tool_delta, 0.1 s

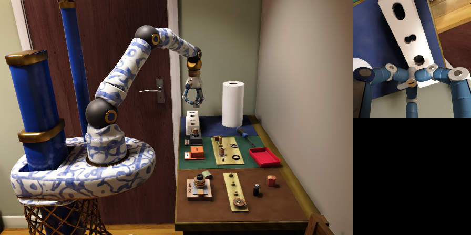R 76 444 1355, 0 100 0, -59 1 81, 11, tips 0 -14 132, 11 6 132, -12 6 132. Base. Camera 554, -1 35 94, 100 4 0

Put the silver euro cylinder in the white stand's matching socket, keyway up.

R485545508500500506489t500505497i494496496m506495495 B500500500
